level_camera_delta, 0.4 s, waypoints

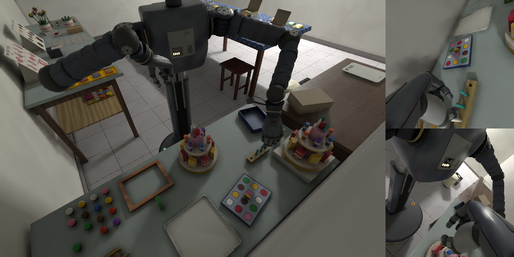R -143 386 625, 0 100 0, 68 0 73, 7, tips 15 31 125, 15 62 126, 6 44 74, -9 40 66, -21 39 60. L 294 651 511, 0 100 0, 13 0 99, 9, tips 15 -30 124, 15 -63 125, 6 -44 75, -10 -40 66, -21 -39 60. Base. Camera 740, -4 73 69, 100 5 0

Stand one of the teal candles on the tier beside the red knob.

R500500500500500500499t500500500i500500500m500500500l500500500 L500516499500499500501t500500500i500499500m500500500r500500500l500500500 B500500500
